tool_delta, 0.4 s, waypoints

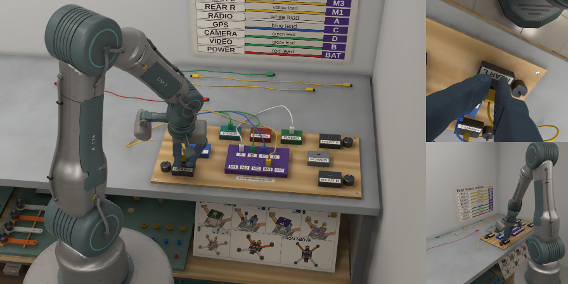R -112 1136 1253, -8 98 20, -100 -8 1, 11. Base. Camera 1964, -2 65 76, 100 3 0

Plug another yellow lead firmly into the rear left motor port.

R501501507499501500489 B500500500
